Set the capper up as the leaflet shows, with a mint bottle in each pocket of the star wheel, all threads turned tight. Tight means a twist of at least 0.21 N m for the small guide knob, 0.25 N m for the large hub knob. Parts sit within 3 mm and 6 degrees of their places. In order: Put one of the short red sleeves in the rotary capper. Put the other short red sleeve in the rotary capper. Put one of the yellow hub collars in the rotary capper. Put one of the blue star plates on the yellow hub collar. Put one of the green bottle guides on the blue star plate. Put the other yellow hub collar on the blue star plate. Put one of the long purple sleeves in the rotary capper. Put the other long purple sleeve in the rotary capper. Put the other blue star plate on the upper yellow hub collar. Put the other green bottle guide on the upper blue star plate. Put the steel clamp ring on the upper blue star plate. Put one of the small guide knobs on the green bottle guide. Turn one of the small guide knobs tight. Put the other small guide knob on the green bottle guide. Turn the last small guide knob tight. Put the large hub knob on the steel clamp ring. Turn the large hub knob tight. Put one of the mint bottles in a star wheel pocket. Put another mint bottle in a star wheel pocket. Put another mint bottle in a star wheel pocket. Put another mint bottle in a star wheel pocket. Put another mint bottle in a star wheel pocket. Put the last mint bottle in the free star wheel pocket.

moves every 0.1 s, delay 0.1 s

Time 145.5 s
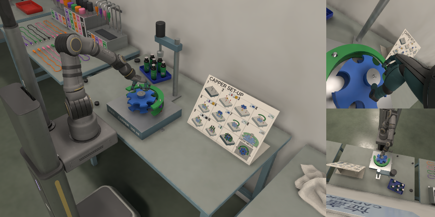C539 R475724567500600499600500507036t513506594i513574596m505536565e409630514

Rt500486505i505511504m500550531
Rt500492502i505505501m501538516
Rt499497500m501523501
Rt499499500m501511499
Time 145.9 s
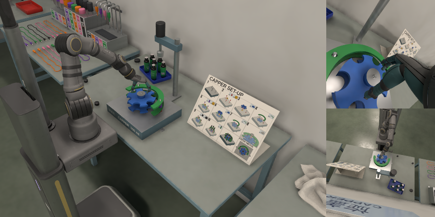C539 R475724567500600499600500507081t513490603i519590604m504579606e409630514

hold
hold
hold
R492494507500495499500t500501500i499500500m500499500
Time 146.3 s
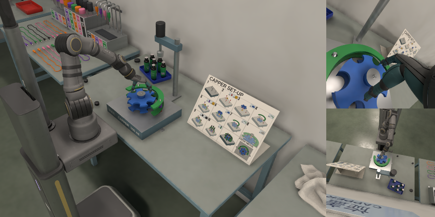C539 R475724567500600499600500507081t513489603i520588605m505589605e409630514

R483490515500490500500t500503501i500498500m500497500
R469489527500484500500t500505502i500497501
R459492536500481500500t500503501i500499500
R451496542500479500500t500502501m500498501
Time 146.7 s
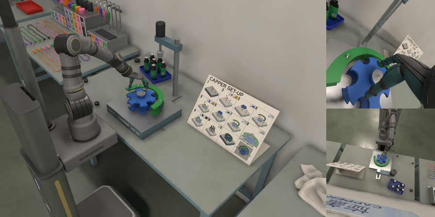C539 R468722572501600499598500518080t513493604i520584606m505587605e409629512

R447499545500478500500t500506501i500499500m500495500
R446501545500478501500t500502500i501500499m500497500
R446503546500479501500t500503501i501503499m500499500
R447504545501479501500t500499499i501505498m500498500
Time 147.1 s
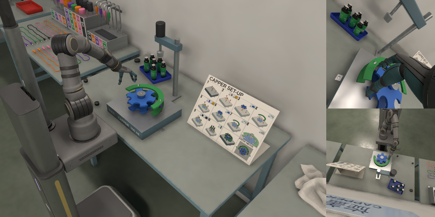C539 R451721586501600499591499541073t513496605i520580607m505583605e406630512

R447505545501480501500t500501499i500503498m500496500
R446506545501479501500
R446507544500479500500t500503500i500499499m500496500
R446510544500478500500t500502500i500504499m500499500
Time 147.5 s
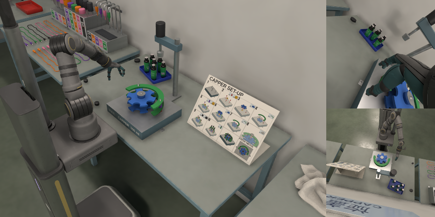C539 R433723601501600499579500561069t513498604i520580607m505580605e401633518

R447513543500477501500t500507501i500504499m500497500
R448517542501476501500t500504500i500504498m500497500
R449519542501476501500t500504500i500497499m500496500
R449523541501476501500i500495499m500497500
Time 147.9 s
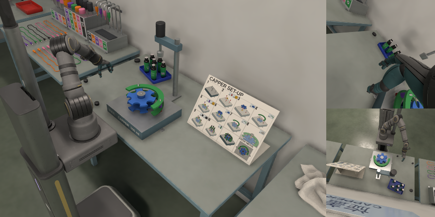C539 R415728615501600499560500580062t513503605i519580607m505576605e397638525

R450526541500477501500t500503500m500497500
R451529540500477501500t500499500i501500499m500499500
R452530540501477501500t500505500i500504500m500497500
R452532539501477501500t500501500i500501500
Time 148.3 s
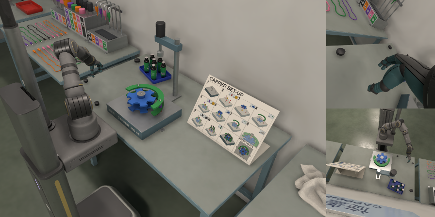C539 R398736629501600499537501593057t513505605i520576606m505574605e395647535

R453533539501478501500t500503500i500495500m500496500
R454535538501478501500t500503500i500491499
R456535537501478500500t500502500i500503500
R463533532501480500500t500508499i500502500m500496499
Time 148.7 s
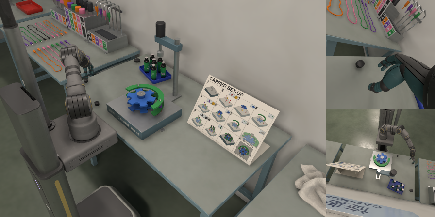C539 R381748641500600499513501599050t513508605i520571606m505570605e396661546

R472528525501483501500t500502500i500497500m500498500
R484519515501489501500t500501500i500492499
Rt500503500i500501500m500498500
Rt500509499i500501500m500495499
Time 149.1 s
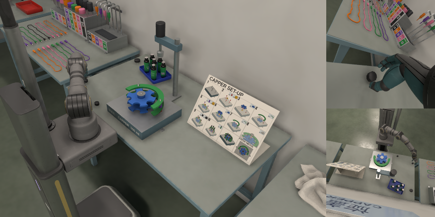C539 R372756649500600500496500600045t513512605i520570606m505568605e398680553

R501500500500499500500t499500500i500499500m500499500
R501499500t500502500i500494500m500499500
Rt500495500m500503500
Ri500498500m500502500
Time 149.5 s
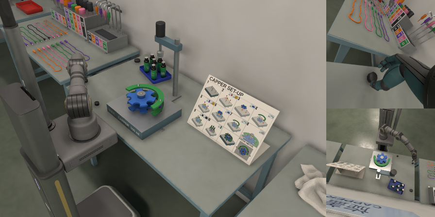C539 R372757649500600500494500600039t513515604i520568606m505565605e398681553

hold
R501502500
R502507501
R503513502t500502500i500499500
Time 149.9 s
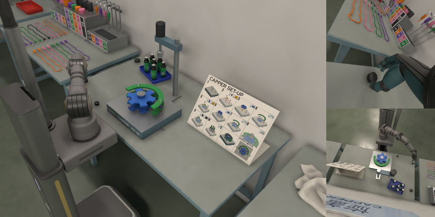C539 R372757650500600500493500600043t513512604i520567606m505567605e398682553

R503517501t500507500i500496500m500497500
R502517500t500505500i500495499m500496500
R501513500t500504500i500494499m500496500
Rt500504500i500495500m500496500
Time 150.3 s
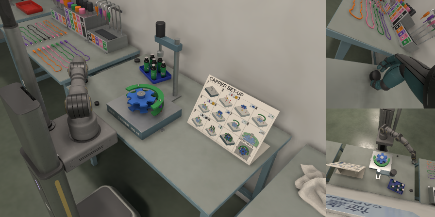C539 R372762650500600500494500600034t513517604i520563605m505564605e398686554

Rm500496500
R501500499t500504500i500496500m500496500
R501500499t500504500i500495500m500496500
Rt500499500i500499500m500496500
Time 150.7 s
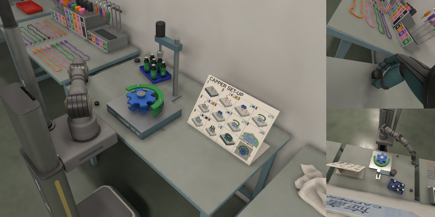C539 R372764650500600500493500600027t513520604i520559605m505560605e398688554

Ri500501500m500496500
Rt500507498i500497499m500499499
Rt501515497i499493499m500497499
Rt501512498i499495499m500498499
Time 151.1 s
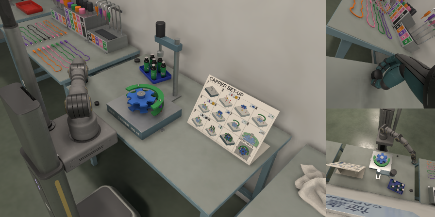C539 R372764650500600500493500600026t513519604i520558605m505557605e398688554

Rt501511498i499494499m500496499
R501498499t501511497i499493498m500495498
R505490498500499500500
R511479497500498500500
